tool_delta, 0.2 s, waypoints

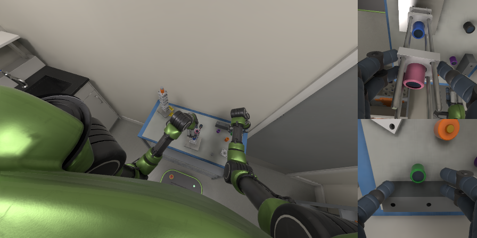R 427 835 360, 0 100 0, -97 0 26, 58, tips 0 -39 145, 12 37 146, -12 36 146. L 99 687 299, 31 95 -11, 33 0 94, 43, tips 0 32 145, 12 -31 146, -12 -26 146. Base. Camera 910, 0 87 49, 100 0 0

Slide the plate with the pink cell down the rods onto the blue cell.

R500500500500500500501t500500500i500500500m500500500 L505500513501502500485t500493498i500510498m500501499 B500500500
